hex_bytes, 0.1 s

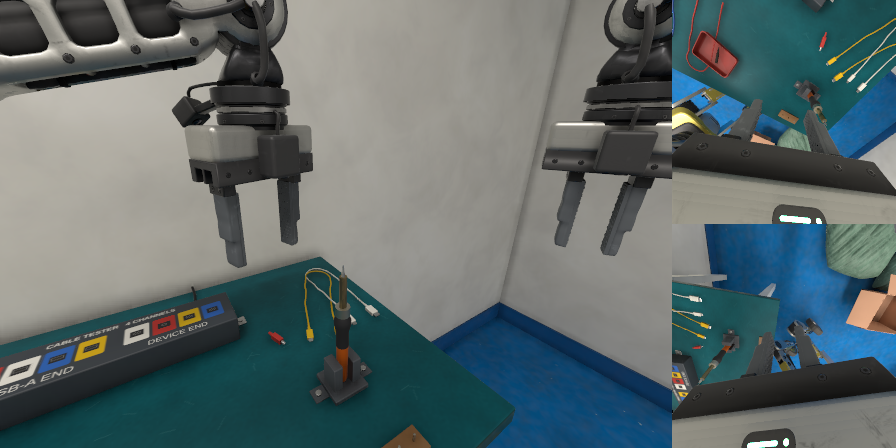R 275 120 284, 0 100 0, 82 0 -57, 30. L -78 124 280, 0 100 0, 63 0 78, 59. Base. Camera 387, 0 34 94, 100 0 0

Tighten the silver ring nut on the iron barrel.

done
